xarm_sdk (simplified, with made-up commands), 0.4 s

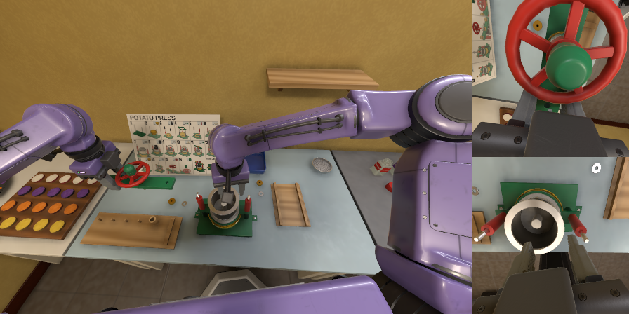R 373 -20 226, 0 -1 -100, 5 -100 1, 50. L 426 318 264, 0 1 -100, -99 15 0, 35. Base. Head -6 49. Camera 128 -7 669, 66 -7 -75, -11 -99 0
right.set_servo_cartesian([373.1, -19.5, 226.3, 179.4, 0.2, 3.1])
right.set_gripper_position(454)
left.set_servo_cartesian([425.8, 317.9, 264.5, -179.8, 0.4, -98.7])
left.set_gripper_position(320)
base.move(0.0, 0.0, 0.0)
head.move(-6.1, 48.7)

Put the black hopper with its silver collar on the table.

right.set_servo_cartesian([378.7, 8.7, 199.3, 179.9, -0.1, 3.1])
left.set_servo_cartesian([427.0, 328.9, 265.4, -179.8, 0.1, -98.6])
left.set_gripper_position(2)
head.move(-6.0, 48.7)
